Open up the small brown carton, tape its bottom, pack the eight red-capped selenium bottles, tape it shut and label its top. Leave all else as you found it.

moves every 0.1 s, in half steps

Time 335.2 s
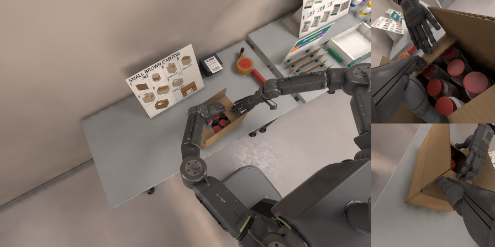C571 R568731347517598503403518485027t546587562i522621581m504632581r485622582l466603572e648651339 L520732338500600499417499444080t514532588i518390590m503389590r489389587l474395571e494662259

Ri500500499m500498502 L510554503t500499501
Ri500499500 Lm500501501
Ri500500499m499500500 Lm500501501
Lt499499502
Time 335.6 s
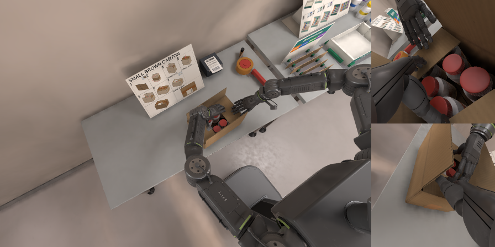C571 R568732347517599503403517485024t546587562i522620581m504629586r485622582l466603572e649652339 L521738339500600500417500444080t514532588i518390590m503389590r489389587l474395571e497666260

Rm499501498
R502500501m500501498 Lt499499502
Lm500502502
Ri500500501m500501498 Lt498499501
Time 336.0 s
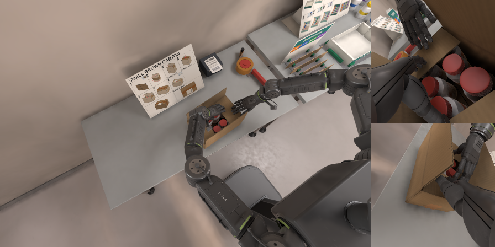C571 R569732348517599503403517485024t546587562i522620581m504628587r485622582l466603572e649652339 L521738339501600501417501444080t514531589i518390590m503389590r489389587l474395571e497666260

R509488500501502498500 L504508497499502502500m500502503
R527462501501508494500
R545438504502512488500e539454496
R561422506501516485500
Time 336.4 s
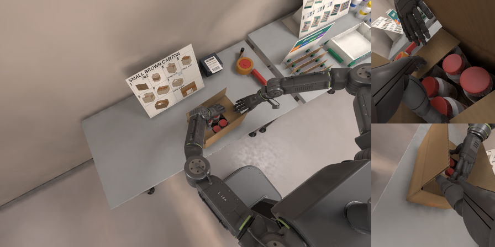C571 R572728348519598503403519487024t546587562i522621582m504627588r485622582l466603572e652649339 L521738339501600501417501444080t513531589i518390590m503389590r489389587l474395571e497666260

R566414509501518482500
R569412508501518482500
R563420493500518479500
R553438465500522479500 Lm501501503
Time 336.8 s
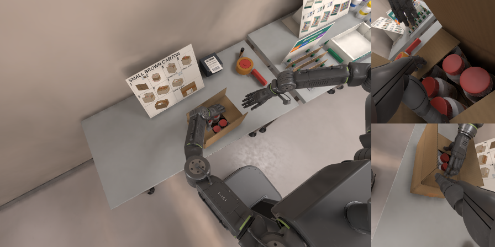C571 R580717349526596502404526495024t546587562i522620582m504627588r485622582l466603572e660642337 L521738339501600501417502444080t513531589i518390590m503389590r489389587l474395571e497666259

R544458435498526478500 Lt498499500
R537470415498528478500 Lm501501503
R535476407497528480500e510484494 L502508496
R536478406497528480500e509482496
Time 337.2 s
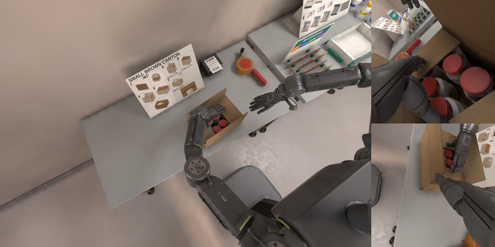C571 R587710339536593497407537507024t546587562i522620582m504627588r485622582l466603572e665639335 L521738339501600502417502444080t513531588i518390590m503389591r489389587l474395571e497666259

R513482405498528483500 Lm501501502
R470492404498526487500
R424502406499522490500
R391510407497520494500 Lm501501501
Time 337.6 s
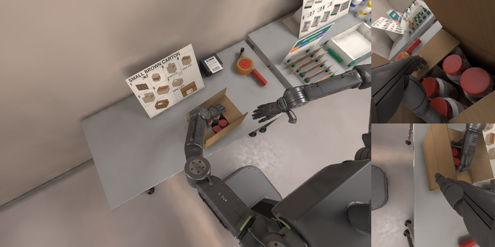C571 R586708323543590490413545521024t546587562i522620582m504627588r485622582l466603572e658637337 L521738339501600502417502444080t512531588i518390590m503390592r489389587l474395571e497666259

R378514406497520496500e333500530 Lt499499502
R375514407498520499500e328502515
R389512424499518502500e352504504
R417510459501512507500e405508498
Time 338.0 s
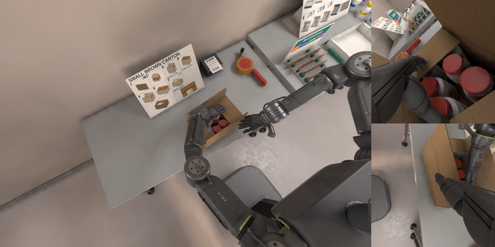C571 R568710310545588485417547530024t546587562i522620582m504627588r485622582l466603572e633637341 L521738339501600501417502444080t513531589i518390590m503389591r489389587l474395571e497666260

R445506497502506513500e458510498
R465504526505502516500 Lm501502502
R474508538506500519500 Lt498500500
R478514540507500520500
